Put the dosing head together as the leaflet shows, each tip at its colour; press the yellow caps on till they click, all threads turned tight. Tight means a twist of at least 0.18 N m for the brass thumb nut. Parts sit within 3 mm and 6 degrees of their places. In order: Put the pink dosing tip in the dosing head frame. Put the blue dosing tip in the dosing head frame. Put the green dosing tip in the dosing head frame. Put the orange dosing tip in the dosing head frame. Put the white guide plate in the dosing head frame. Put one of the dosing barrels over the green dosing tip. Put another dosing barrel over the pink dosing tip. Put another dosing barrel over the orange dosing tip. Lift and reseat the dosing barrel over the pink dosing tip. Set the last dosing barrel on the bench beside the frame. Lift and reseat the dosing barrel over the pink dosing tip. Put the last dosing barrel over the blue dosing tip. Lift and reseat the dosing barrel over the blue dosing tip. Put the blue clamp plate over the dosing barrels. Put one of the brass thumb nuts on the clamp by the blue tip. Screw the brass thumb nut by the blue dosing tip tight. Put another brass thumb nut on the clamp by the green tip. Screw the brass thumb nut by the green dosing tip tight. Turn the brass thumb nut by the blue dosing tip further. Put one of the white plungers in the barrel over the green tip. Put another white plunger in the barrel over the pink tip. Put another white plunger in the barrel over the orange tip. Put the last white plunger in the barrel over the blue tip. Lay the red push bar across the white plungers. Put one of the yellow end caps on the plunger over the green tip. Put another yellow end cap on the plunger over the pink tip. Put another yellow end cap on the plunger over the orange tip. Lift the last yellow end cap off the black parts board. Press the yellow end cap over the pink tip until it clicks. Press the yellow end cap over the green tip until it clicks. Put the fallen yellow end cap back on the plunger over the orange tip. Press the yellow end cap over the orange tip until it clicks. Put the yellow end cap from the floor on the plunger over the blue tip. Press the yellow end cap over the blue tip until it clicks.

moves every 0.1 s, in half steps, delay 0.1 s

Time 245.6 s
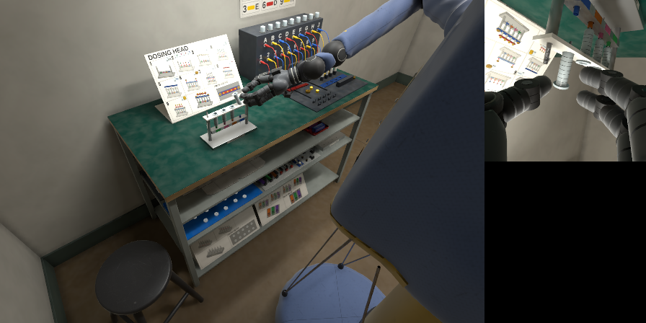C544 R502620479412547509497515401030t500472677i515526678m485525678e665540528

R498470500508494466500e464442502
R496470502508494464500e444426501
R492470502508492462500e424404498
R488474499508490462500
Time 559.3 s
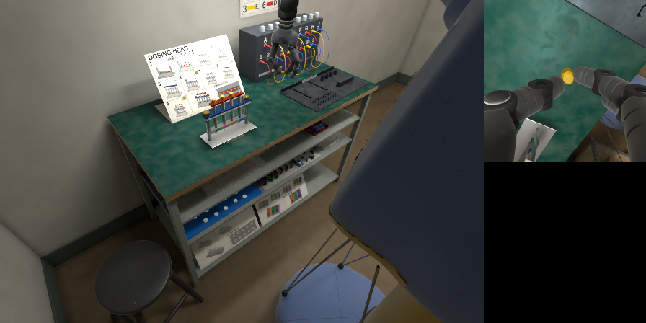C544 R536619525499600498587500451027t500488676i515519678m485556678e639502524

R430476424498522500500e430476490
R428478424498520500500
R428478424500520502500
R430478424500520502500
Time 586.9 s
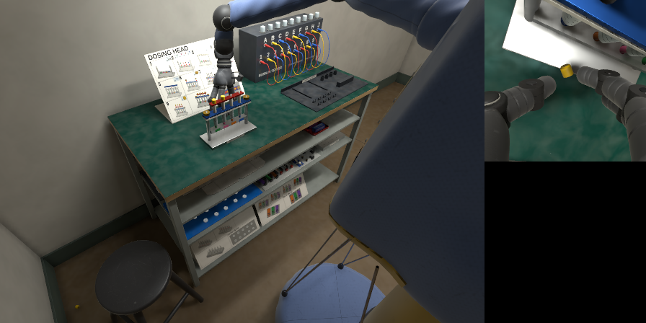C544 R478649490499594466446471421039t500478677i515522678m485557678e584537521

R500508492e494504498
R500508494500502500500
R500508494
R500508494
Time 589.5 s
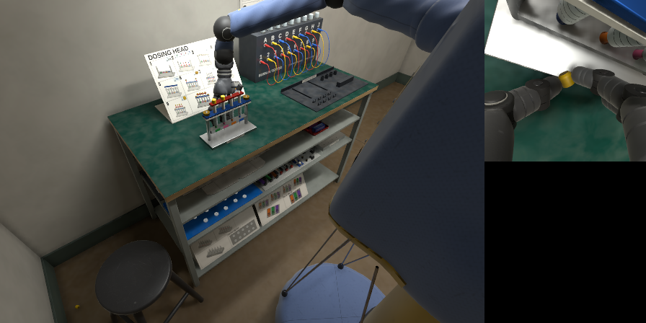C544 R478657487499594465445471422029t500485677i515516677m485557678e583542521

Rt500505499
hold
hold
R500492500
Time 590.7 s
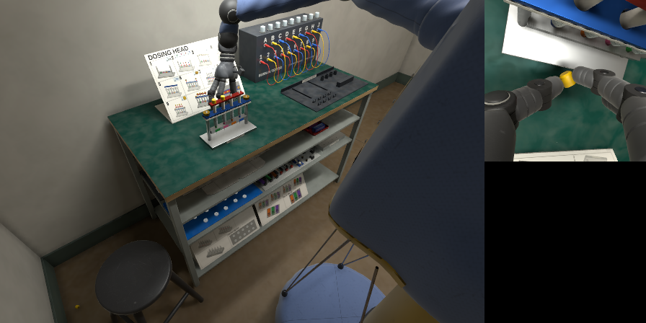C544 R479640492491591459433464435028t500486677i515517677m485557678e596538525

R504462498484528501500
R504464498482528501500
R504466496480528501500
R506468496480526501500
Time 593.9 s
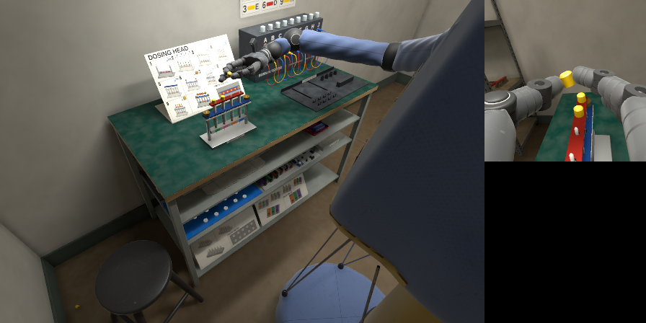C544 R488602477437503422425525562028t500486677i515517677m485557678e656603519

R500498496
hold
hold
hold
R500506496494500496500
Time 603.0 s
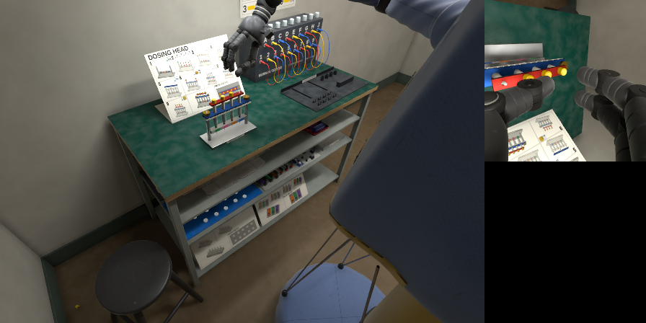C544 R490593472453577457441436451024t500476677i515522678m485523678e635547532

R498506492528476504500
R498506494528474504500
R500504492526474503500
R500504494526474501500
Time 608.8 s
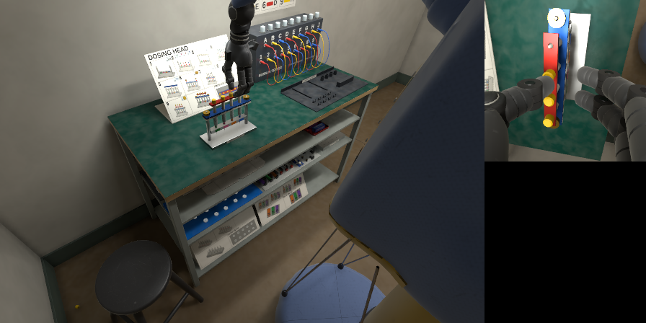C544 R490610468490599512561516422024t500476677i515522678m485523678e586488508

R505494490t500492500i500508500m500508500
R513486481498500500500t500484500i500517500m500516500
R528488465498500498500t500477500i500524500m500524500
R545502446496500496500t500474500i500527500m500527500e506498500
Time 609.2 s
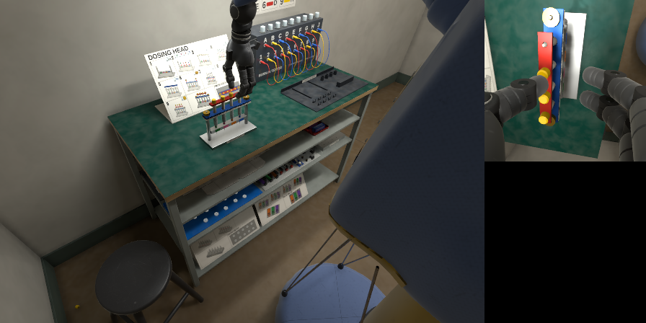C544 R494609465491599511561515422053t500461677i515537678m485536678e588487508

R554516431496500496500t500473500i500527500m500528500
R558524425494500496500t500480500i500520500m500521500
R560530425492500494500
R560534425492500494500e490522507
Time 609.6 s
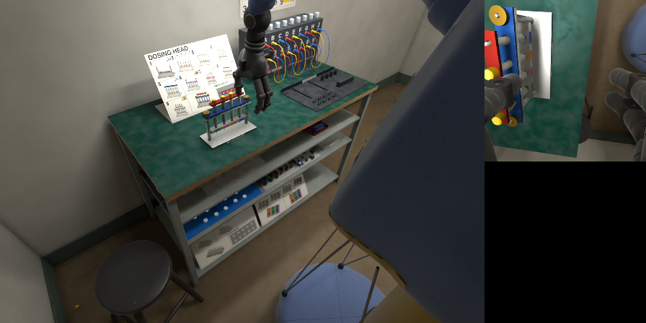C544 R506614449494600507561510422107t500435677i515564679m485564679e587489509

R560538427492500494500e486522505
R558540427492500494500e482528505
R556542431492500494500e480536507
R552544437492500494500e476540505
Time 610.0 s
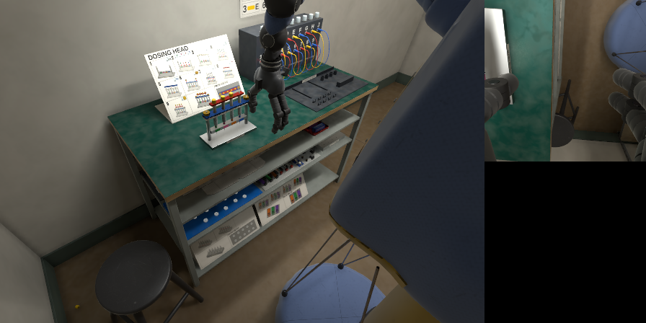C544 R519623433498600503562503421109t500433677i515565678m485566678e581494509

R539542450
R524536469
R511524485498498498500
hold
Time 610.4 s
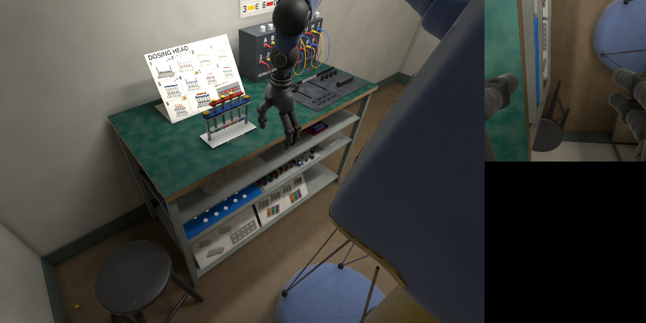C544 R526632426500600500562500422109t500433677i515565678m485566678e576500509

hold
R500498498
hold
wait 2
R500498498
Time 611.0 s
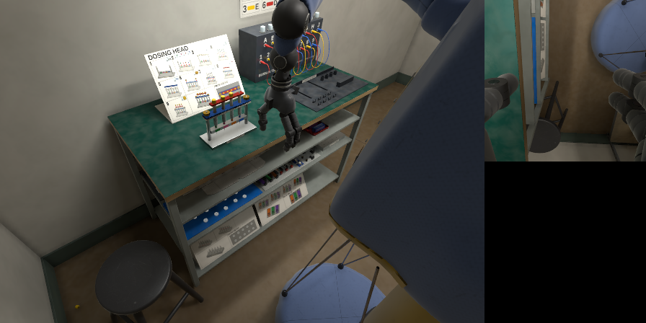C544 R526632426500600500562500422109t500433677i515565678m485566678e576501509

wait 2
R500498498500462500500
R500498498500422500500e506496502
R500498498500410500500
R500498496500408500500e504494500
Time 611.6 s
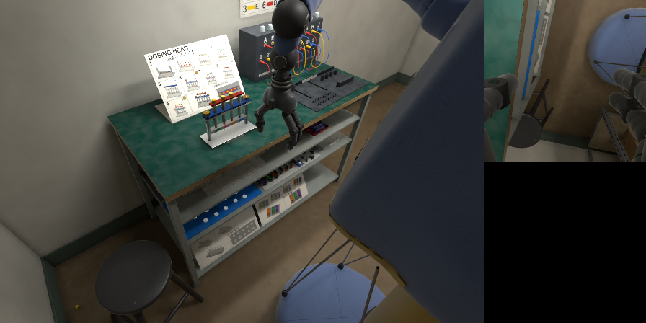C544 R526632426500600500587500451109t500433677i515565678m485566678e576500509

R500498496500410500500
R500498498500410500500e504494498
R500498498500408500500
R500498496500408500500
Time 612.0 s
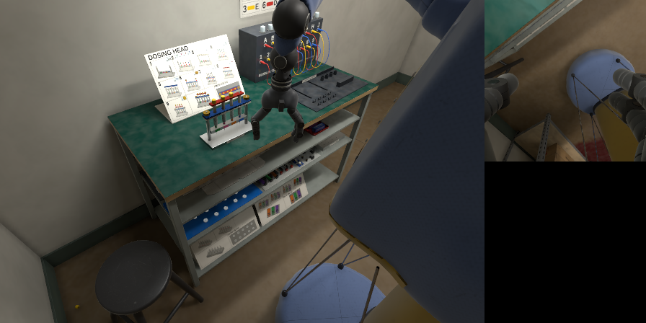C544 R526632426500600500598500519109t500433677i515565678m485566678e576498508

R500498496500410500500e504496500
R498498498500408500500
R498498498500410500500e504494500
R500498496500408500500
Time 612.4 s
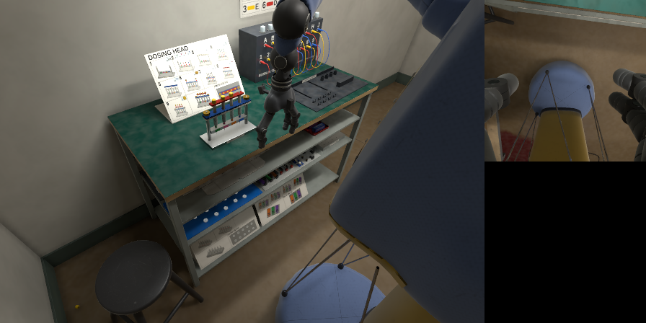C544 R526632426500600500562500578109t500433677i515565678m485566678e576496507

R500498496500408500500
R500498498500420500500e506496500
R500498498500456500500
R500498496500486500500
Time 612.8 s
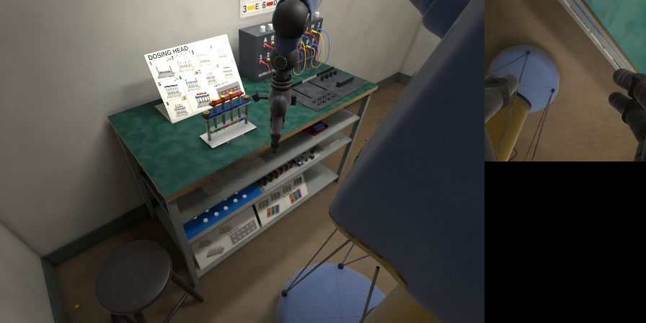C544 R526632426500600500505500600109t500433677i515565678m485566678e576495507

hold
R500498498
hold
B499497500
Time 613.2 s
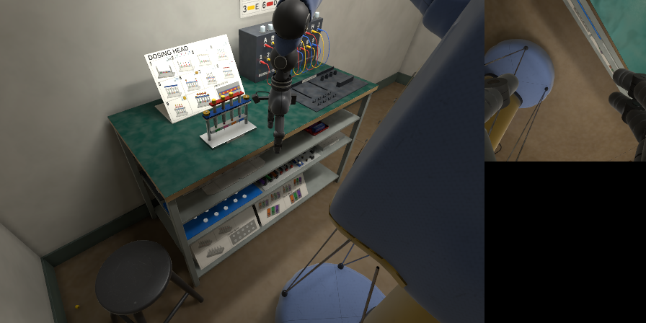C544 R526632426500600500503500600109t500433677i515565678m485566678e576495507

B497491500
B495486500
B493481500
B492476500
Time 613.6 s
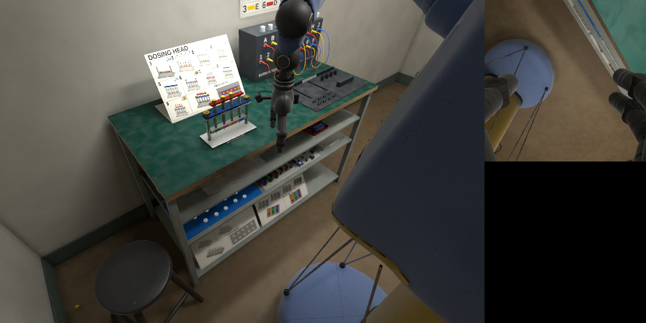C544 R530632428500600500503500600109t500433677i515565678m485566678e582495509

B490471500
B489467500
B488463500
B486459500
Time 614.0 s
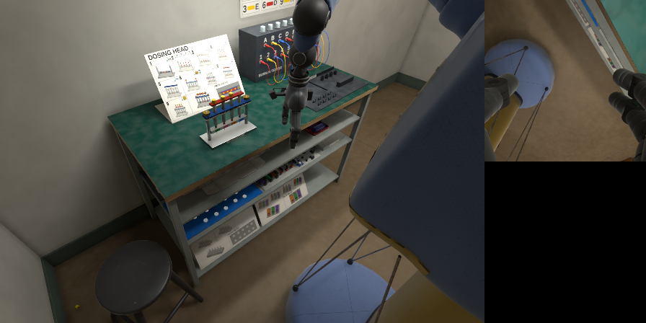C544 R543632434500600500503500600109t500433677i515565678m485566678e596495516

B484455500
B483452500
B483449500
B482446500
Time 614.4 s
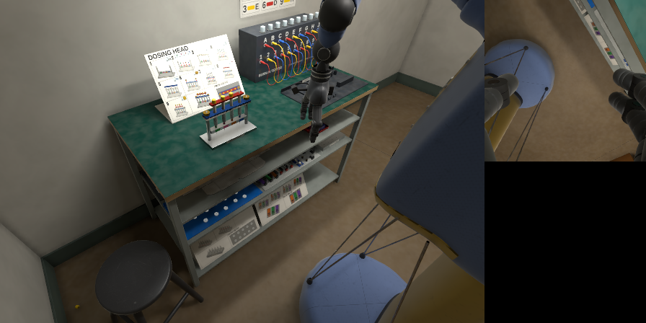C544 R563632443500600500503500600109t500433677i515565678m485566678e616495525

B481444500
B480443500
B480442500
B480441500
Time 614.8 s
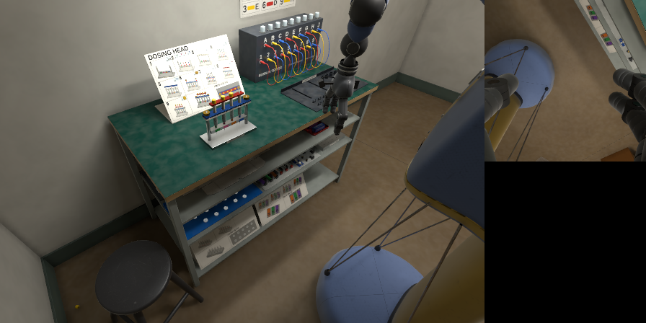C544 R587632453500600500503500600109t500433677i515565678m485566678e641495535

B480440500
B480442501
B480442500
B480443500
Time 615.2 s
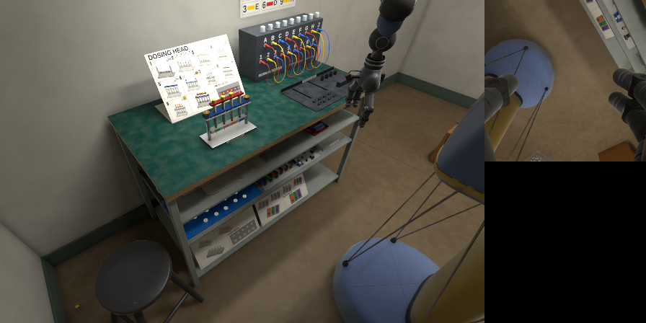C544 R612632465500600500503500600109t500433677i515565678m485566678e666495547

B481444500
B482446500
B482448500
B483452500
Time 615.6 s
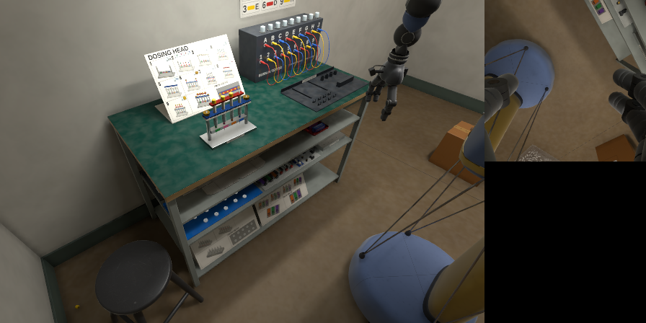C544 R636632475500600500503500600109t500433677i515565678m485566678e689495557

B485454500
B486459500
B487463500
B489467500
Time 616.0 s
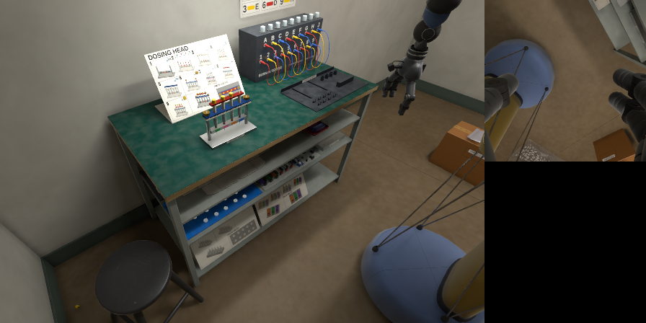C544 R655632484500600500503500600109t500433677i515565678m485566678e707495565

B490471500
B492476500
B494480500
B495486500
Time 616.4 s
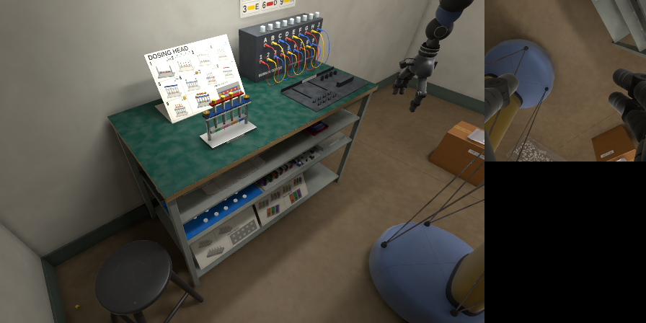C544 R667632489500600500503500600109t500433677i515565678m485566678e717495570

B496491501
hold
hold
hold
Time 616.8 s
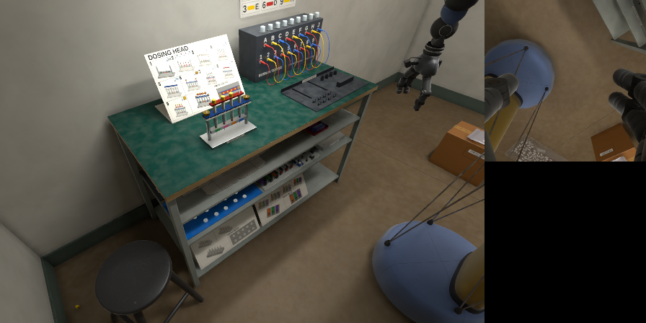C544 R670632490500600500502500600109t500433677i515565678m485566678e719495571

R500498498500540500500
R502498498500578500500
R502498498500592500500e506508506
R500498498502592500500
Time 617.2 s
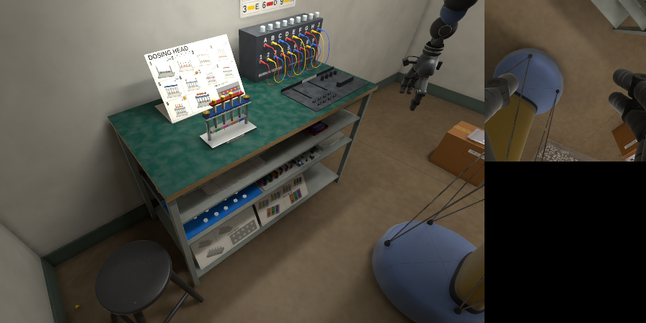C544 R670632490500600499540501592109t500433677i515565678m485566678e720496572

R500498496502592500500
R500498496500592500500e506512506
R500498498500592500500
R500498498502592500500e504506506
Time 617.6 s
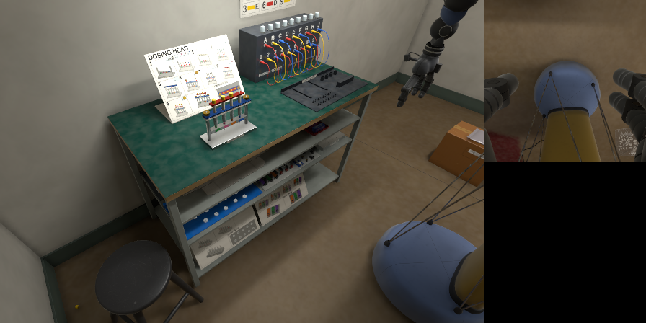C544 R670632490500600500590500543109t500433677i515565678m485566678e720498572

R500498496502590500500
R498498496502592500500
R498498498500592500500e506508506
R500498498500584500500
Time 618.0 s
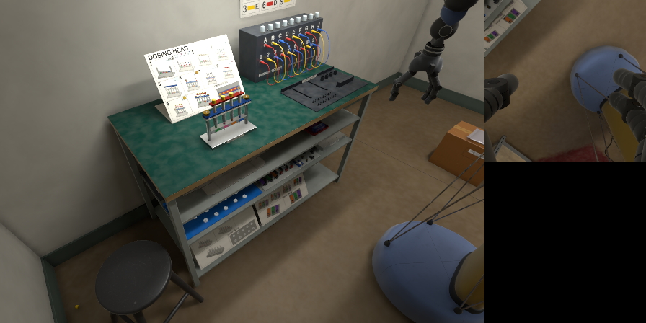C544 R670632490500600500597500474109t500433677i515565678m485566678e720499573

R500498496500552500500
R500498496
R500498498502502500500
hold
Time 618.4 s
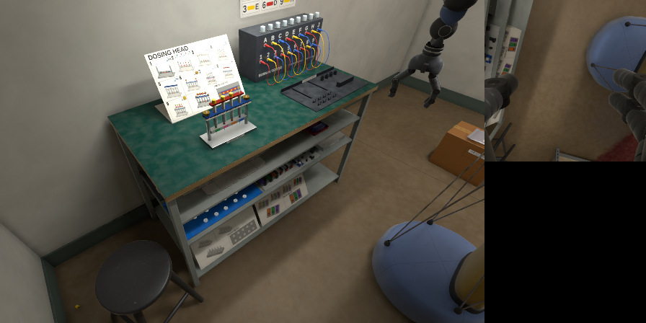C544 R670632490500600500583500445109t500433677i515565678m485566678e719500573

hold
hold
R500500496
R500506496e508512504
R500514496e510520505
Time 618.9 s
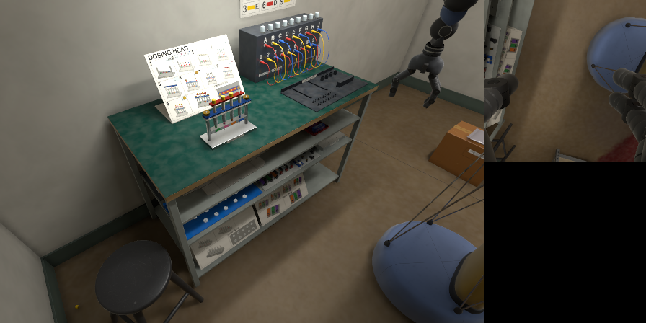C544 R670632490500600501583500445109t500433677i515565678m485566678e719500573

R500520498e510526505
R498524498e506528504
R500532496e506536506
R500538496500500500500e506544506
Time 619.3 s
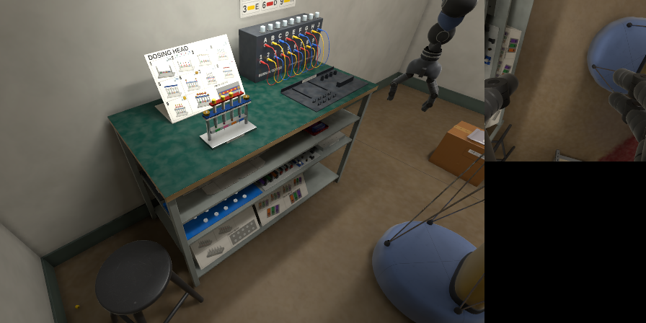C544 R670638490500600501583500445109t500433677i515565678m485566678e719507573

R500544498e506548506
R500548498e504552506
R500554498e502558506
R498548498e502552504
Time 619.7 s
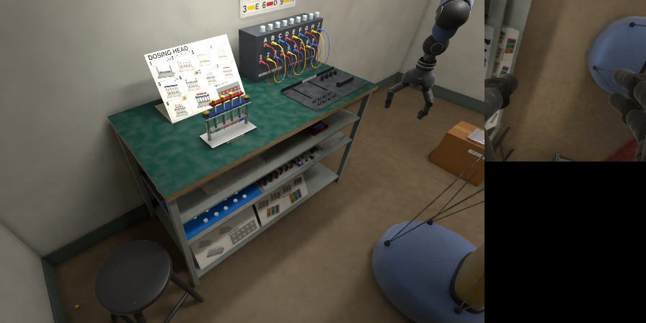C544 R670649490500600500583500445109t500433677i515565678m485566678e719518573

R498542496e504546504
R500538496e506546504
R500542498e506548504
R500542498e506548504
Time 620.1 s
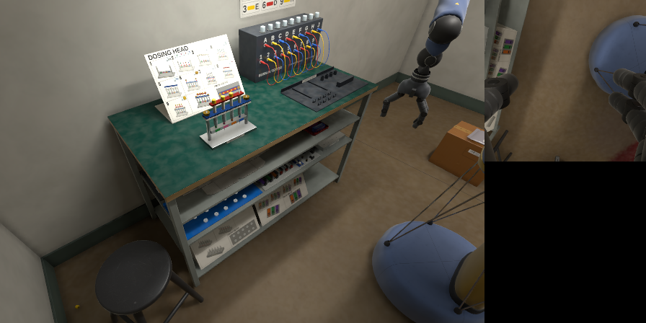C544 R670659490500600500583500445109t500433677i515565678m485566678e719528573

R500542498e506546504
R500542498e506546504
R500542498e506548504
R500542496e506548504
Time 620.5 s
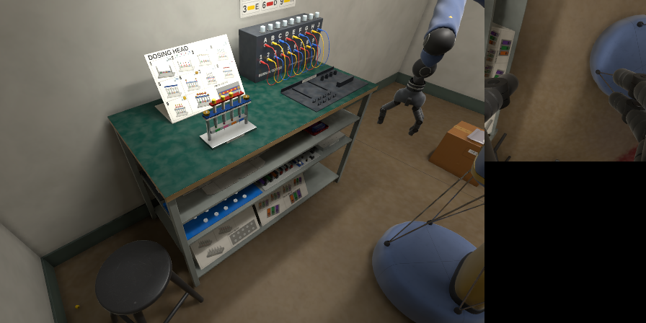C544 R670669490500600500583500445109t500433677i515565678m485566678e719538573

R500544496e504548504
R500540498e506546504
R500540498e506546504
R500542498e504548504
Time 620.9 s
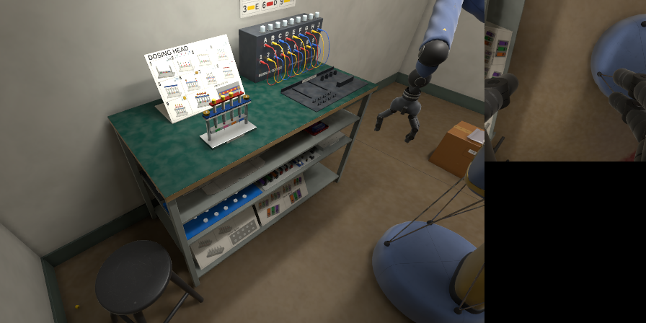C544 R670679490500600500583500445109t500433677i515565678m485566678e719547573

R500542498e504546504
R500538498e506542504
R500540498e504546504
R500538498e504544504
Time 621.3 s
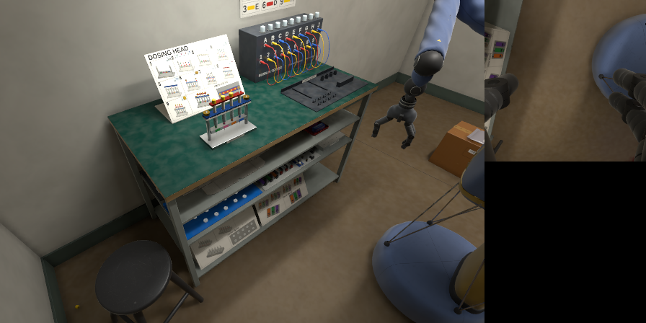C544 R670689490500600500583500445109t500433677i515565678m485566678e719557573

R498536498e504542504
R500534498e506540502
R500538496e506544502
R500540498e506546504
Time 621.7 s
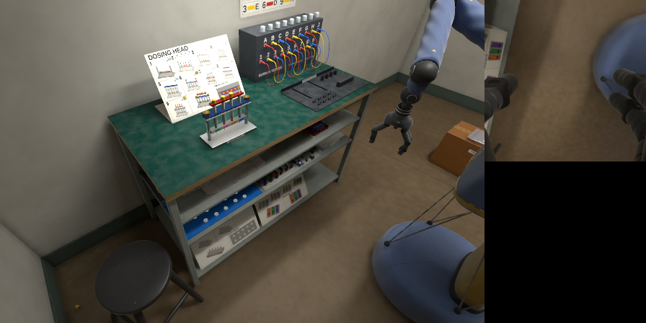C544 R670697490500600500583500445109t500433677i515565678m485566678e719566573

R500546498e504550504
R500542498e504548504
R500538498e504544504
R500536498e504542504
